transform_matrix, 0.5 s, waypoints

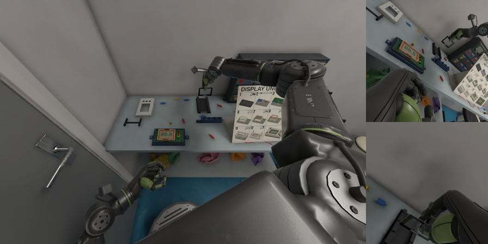R 634 -438 147, 5 -2 -100, 91 -40 6, 0, tips 15 41 124, 24 54 126, 6 54 125, -10 41 59, -21 41 54. L 258 -46 116, -27 -94 -19, -94 22 25, 10, tips 17 -29 106, 18 -65 108, 6 -43 74, -10 -40 66, -21 -39 60. Base. Head -25 49. Camera 92 -34 596, 59 -27 -76, -42 -91 0
right matrix: 0.405 0.913 0.054 0.634 0.914 -0.405 -0.020 -0.438 0.003 0.057 -0.998 0.147; gripper: 0.000; thumb: 0.015 0.041 0.124; index: 0.024 0.054 0.126; middle: 0.006 0.054 0.125; ring: -0.010 0.041 0.059; little: -0.021 0.041 0.054
left matrix: 0.191 -0.943 -0.271 0.258 -0.245 0.222 -0.944 -0.046 0.951 0.247 -0.188 0.116; gripper: 0.010; thumb: 0.017 -0.029 0.106; index: 0.018 -0.065 0.108; middle: 0.006 -0.043 0.074; ring: -0.010 -0.040 0.066; little: -0.021 -0.039 0.060
base: 0.000 0.000 0.000
head: -0.436 0.864

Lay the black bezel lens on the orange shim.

right matrix: 0.195 0.899 -0.392 0.575 0.980 -0.193 0.046 -0.263 -0.034 -0.393 -0.919 0.149; thumb: 0.016 0.047 0.122; index: 0.023 0.050 0.125; middle: 0.006 0.051 0.124; little: -0.021 0.041 0.053
left matrix: 0.191 -0.943 -0.271 0.258 -0.245 0.221 -0.944 -0.046 0.950 0.247 -0.189 0.116; thumb: 0.017 -0.029 0.107; index: 0.017 -0.065 0.108; middle: 0.006 -0.044 0.074; little: -0.022 -0.039 0.060
head: -0.434 0.863
